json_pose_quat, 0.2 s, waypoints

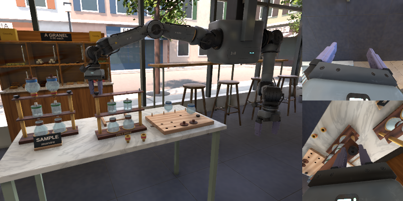R 106 -918 987, 0 0 -100, -36 -93 1, 38. L 389 -50 772, 0 0 -100, 0 100 0, 94. Base. Camera 1110 -818 1181, -95 20 -25, 21 98 -2
{"right": {"position": [0.106, -0.918, 0.987], "rotation": [0.002, 0.983, -0.182, -0.002], "gripper": 0.038}, "left": {"position": [0.389, -0.050, 0.772], "rotation": [0.000, 0.000, -1.000, 0.000], "gripper": 0.094}, "base": [0.000, 0.000, 0.000]}

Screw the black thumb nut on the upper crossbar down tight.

{"right": {"position": [0.107, -0.919, 0.987], "rotation": [0.003, 0.999, 0.040, -0.001]}}
